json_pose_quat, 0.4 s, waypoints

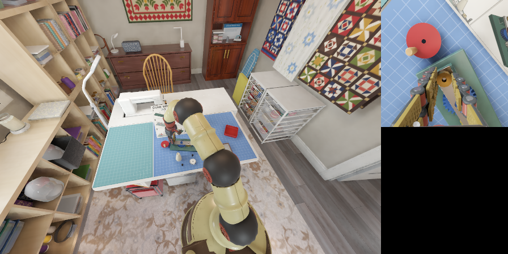R 679 146 76, 0 0 -100, 70 -72 0, 25. Camera 54 173 988, 61 -18 -77, -28 -96 0
{"arm": {"position": [0.679, 0.146, 0.076], "rotation": [0.001, -0.926, -0.376, -0.001], "gripper": 0.025}}

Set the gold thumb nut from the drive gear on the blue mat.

{"arm": {"position": [0.678, 0.146, 0.076], "rotation": [0.001, -0.632, -0.775, 0.000], "gripper": 0.020}}
